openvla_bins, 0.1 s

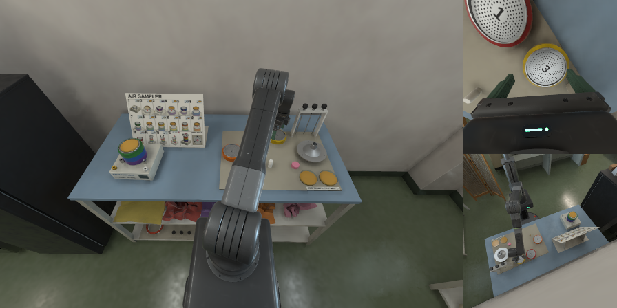R 270 -130 1084, 0 65 76, 57 -62 53, 110. Base. Head 1 49. Camera 1571, 0 -65 -76

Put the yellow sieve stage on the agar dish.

131 127 134 128 128 128 255 128 128 128 128 128
